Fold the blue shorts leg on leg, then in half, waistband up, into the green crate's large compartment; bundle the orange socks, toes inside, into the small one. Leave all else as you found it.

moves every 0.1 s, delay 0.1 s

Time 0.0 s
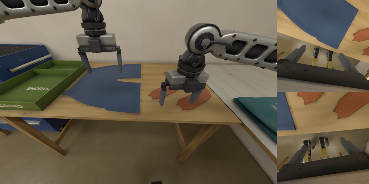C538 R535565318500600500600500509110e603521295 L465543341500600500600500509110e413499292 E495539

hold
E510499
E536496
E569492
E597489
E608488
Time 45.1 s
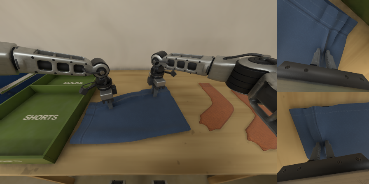C539 R522593359500600500528500404014e573530308 L462593336500600500467500594013e405514299 E500540

hold
hold
R500500500500500500493 L500500500500500500493
R500500500500500500493 L500500500500500500493
R500500500500500500495 L500500500500500500495
hold
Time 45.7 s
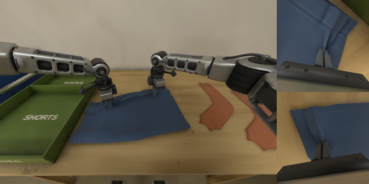C539 R522593359500600500528500404004e573531308 L462593336500600500467500594003e405514299 E500540

hold
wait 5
R500499500 L500499500
R500496501 L500497501
R500494503 L500495503
R499493504 L500493504
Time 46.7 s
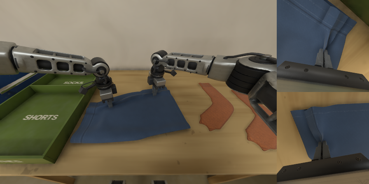C539 R522592359500600500528500404003e573530308 L462592337500600500467500594002e405514299 E500540

R500494505 L500493504
R500495505 L500495505
R500497504 L500497504
L500499502
hold
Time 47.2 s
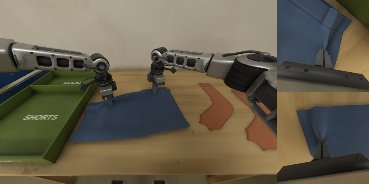C539 R522590361500600500528500404003e571529308 L462590339500600500467500594002e405513299 E500540

hold
R499500503 L499501503
R499500506 L499501506
R498500509 L499500509
R497501510 L499500511
R497501511 L499501512
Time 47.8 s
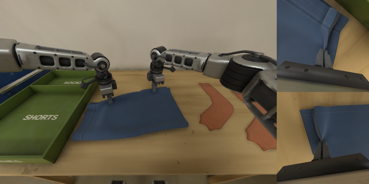C539 R521590364500600500528500404003e568529309 L461590342500600500467500594002e406514299 E500540

R497502512 L499502513
R498503512 L499502512
R498504510 L499504511
R498504508 L499504509
R499504507501500500512 L499504508500500500511
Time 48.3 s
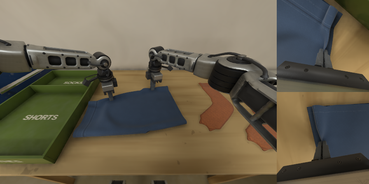C539 R520591370500600500527500404003e561531310 L461591348500600500467500594002e409516301 E500540

R498502507 L499502507
R498500508502500500511 L498501508500500500521
R497499508504500501500 L497500509
R498499509505500502510 L497500509501500500529
R498499509505500502500 L497499508
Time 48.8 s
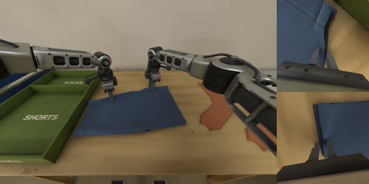C539 R519592374499600503528503404024e557532310 L460592352500600499467501594024e411518303 E500540

R497498509505500501506 L497499508500500500506
R497496509505500501500 L497497509
R498493508505500502504 L497495508500500500504
R499489507505500502500 L498490506
R498484506505500501504 L499485506500500500504
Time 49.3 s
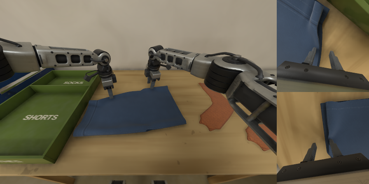C539 R518589379496599513527514405044e558531310 L458590356500600500467500594044e412518303 E500540

R499479504504500501500 L499480504
R499476502503500501500 L499477503
R500477501 L499477501e501487497
R499482500501500500500 L500481500
R500489501 L500489500
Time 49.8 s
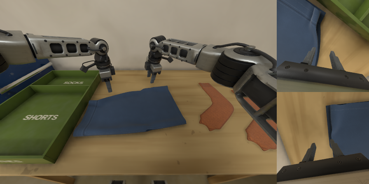C539 R517579380495598519527519406048e561526310 L458580358501600500467500594048e413514303 E500540

R500496500500500500503 L500496500500500500503
R500500500
hold
hold
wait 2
R502500498 L506500495500501500500
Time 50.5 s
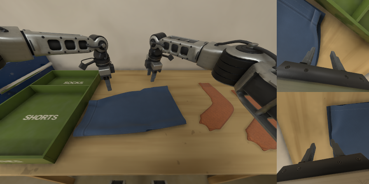C539 R517576380495598519527520406051e561524310 L458577358500600500467500594051e413512302 E500540

R503500497499501500500 L512499488501503500500
R505499496498502500500 L517498484501504501500
R506498495498503500500 L518498482501505501500
R507498495498503500500 L521498481501505500500
R507499494497502499500 L523498479502506500500
